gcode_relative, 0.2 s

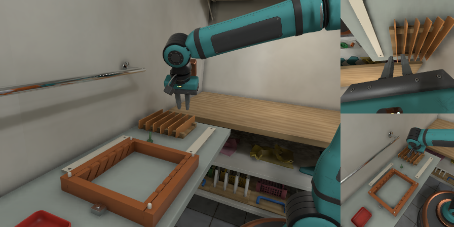R 533 17 121, 13 -44 -89, 93 36 -4, 20. Camera 96 704 345, 56 -77 -30, -80 -60 6

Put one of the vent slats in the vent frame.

G91 G1 X4.9 Y-24.4 Z-22.4 A-1.2 B-1.6 C-4.7 S19.9
